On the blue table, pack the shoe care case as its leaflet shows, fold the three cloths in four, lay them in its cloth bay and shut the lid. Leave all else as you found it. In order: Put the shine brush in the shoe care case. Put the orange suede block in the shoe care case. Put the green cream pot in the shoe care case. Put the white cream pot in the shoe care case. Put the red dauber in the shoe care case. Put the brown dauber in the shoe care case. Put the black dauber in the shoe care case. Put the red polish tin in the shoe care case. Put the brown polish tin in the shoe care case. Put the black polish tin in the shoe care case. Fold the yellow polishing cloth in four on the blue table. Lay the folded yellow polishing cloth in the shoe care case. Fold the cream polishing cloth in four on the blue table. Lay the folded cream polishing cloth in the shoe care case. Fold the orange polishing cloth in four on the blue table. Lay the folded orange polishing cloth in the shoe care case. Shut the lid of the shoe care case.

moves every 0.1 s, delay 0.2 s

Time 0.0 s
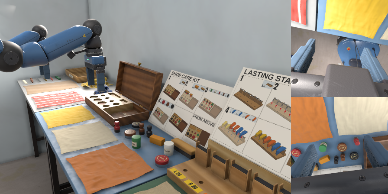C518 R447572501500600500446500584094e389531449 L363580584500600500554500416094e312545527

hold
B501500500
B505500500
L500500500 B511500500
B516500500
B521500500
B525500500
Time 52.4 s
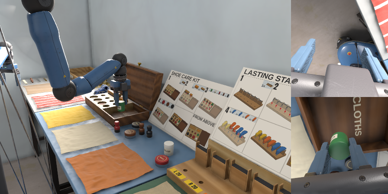C518 R465614565500600499584500554039e411577510 L287605635500600500598500479094e292570558

R486499542
R488500539
R489500536
R491500530
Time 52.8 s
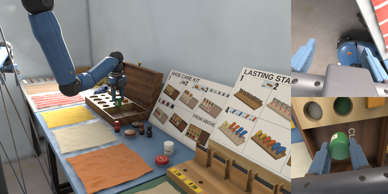C518 R459614584500600500584500554039e415575519 L287605635500600500598500479094e292570558

R493502523
R495505515
R497507509
R499505504
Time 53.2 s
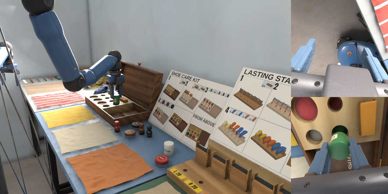C518 R456615596500600500584500554039e417572528 L287605635500600500598500479094e292570558

hold
hold
hold
R500502500
R500504500
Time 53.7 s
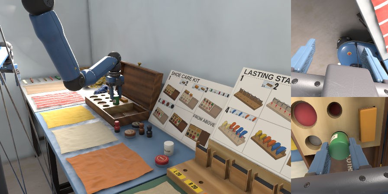C518 R455616598500600500584500554039e417571529 L287605635500600500598500479094e292570558

R500505500
R500505499
R500504499
R500504500
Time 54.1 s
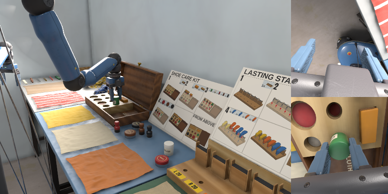C518 R455618598500600500584500554039e417571529 L287605635500600500598500479094e292570558

R500505500
R500505500
R500505499
R500504500
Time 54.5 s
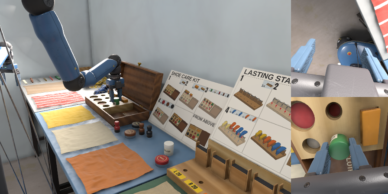C518 R455621598500600500584500554039e417571529 L287605635500600500598500479094e292570558

R500504500
R500506500
R500500500
hold
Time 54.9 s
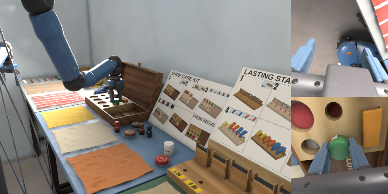C518 R455622598500600500584500554039e417571529 L287605634500600500598500479094e292570558

hold
hold
hold
hold
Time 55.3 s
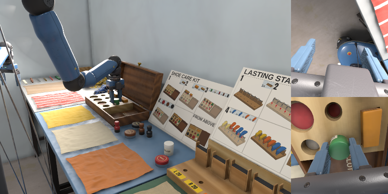C518 R455622598500600500584500554039e417572529 L287605635500600500598500479094e292570558

R500500500500500500510
R500500500500500500508
hold
hold
hold
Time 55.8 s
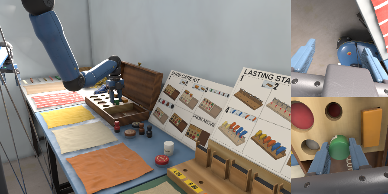C518 R455622598500600500584500554044e417572529 L287605635500600500598500479094e292570558

hold
hold
hold
R502489497
R504479492
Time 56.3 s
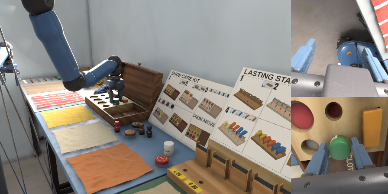C518 R455622598500600500584500554047e417572529 L287605635500600500598500479094e292570558

R511482479
R518491467
R522497460
R523499459500500500503
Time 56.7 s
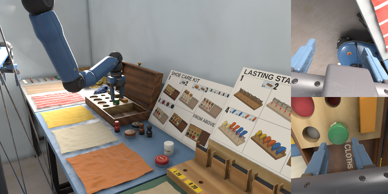C518 R459615592500600500584500554047e417572526 L287605635500600500598500479094e292570558

R523500460
R522501460
R522501459
R522501459
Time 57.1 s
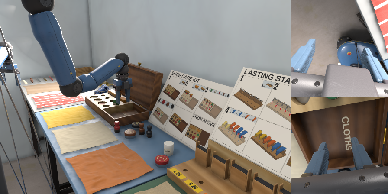C518 R469615574500600501584500554047e417575517 L287605634500600500598500479094e292570558

R522501459
R522501460499501500503
R522502460
R522502460
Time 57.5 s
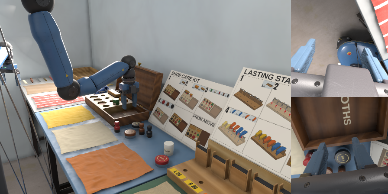C518 R478615556500600501584500554053e416576510 L287605634500600500598500479094e292570558

R522502459
R522502459
R522502460
R523502460500500500503
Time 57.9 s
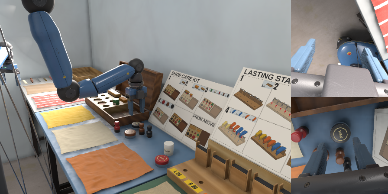C518 R488616538500600500584500554053e417576506 L287605635500600500598500479094e292570558

R523502460
R522502460
R522502460
R523502460
